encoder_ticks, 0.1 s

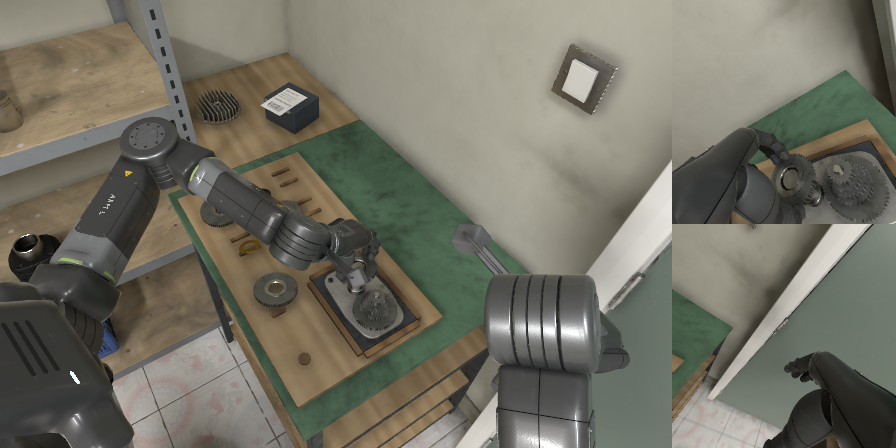R joints 117 24 -66 78 -110 103 -131, 579 -110 347, 0 0 -100, 100 0 0, 96, tips 15 -12 123, 21 106 124, 4 106 125, -13 107 122, -28 104 102. L joints 115 52 -103 118 53 -83 91, 539 238 118, 13 4 -99, -92 -36 -14, 57, tips 15 -11 125, 24 -81 125, 6 -84 125, -10 -42 56, -22 -42 51. Torso joints 192. Base. Camera 259 -204 842, 30 58 -76, 89 -45 2
3383,2316,1303,2941,794,3215,558,96,15,-12,123,21,106,124,4,106,125,-13,107,122,-28,104,102,3353,2643,877,3392,2656,1103,3081,57,15,-11,125,24,-81,125,6,-84,125,-10,-42,56,-22,-42,51,192,0,0,2048

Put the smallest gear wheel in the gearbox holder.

3383,2316,1303,2940,794,3215,558,96,15,-12,123,21,106,124,4,106,125,-13,107,122,-28,104,102,3340,2644,872,3394,2640,1109,3089,42,16,-34,121,23,-70,124,6,-71,122,-10,-42,56,-21,-41,52,192,0,0,2048
